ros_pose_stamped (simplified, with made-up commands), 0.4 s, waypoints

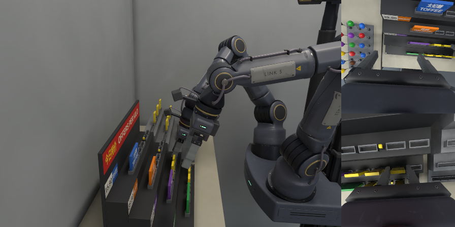R 475 18 114, 34 0 -94, 0 -100 0, 42. L 424 333 274, 34 0 -94, 0 -100 0, 107. Base. Camera 421 1008 620, 7 -94 -33, -100 -8 2
right_pose: {position: {x: 0.4755, y: 0.0176, z: 0.1139}, orientation: {x: 0.985, y: -0.002, z: 0.172, w: 0.002}}
right_gripper: {position: 0.0419}
left_pose: {position: {x: 0.4243, y: 0.3332, z: 0.2735}, orientation: {x: 0.985, y: -0.002, z: 0.172, w: 0.000}}
left_gripper: {position: 0.1070}
base: {forward: 0.0000, left: 0.0000, turn_left: 0.000}

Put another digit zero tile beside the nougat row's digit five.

right_pose: {position: {x: 0.4528, y: 0.0063, z: 0.1669}, orientation: {x: 0.985, y: -0.002, z: 0.173, w: 0.001}}
left_pose: {position: {x: 0.4241, y: 0.3332, z: 0.2736}, orientation: {x: 0.985, y: -0.002, z: 0.172, w: 0.000}}
base: {forward: -0.0001, left: -0.0002, turn_left: 0.000}
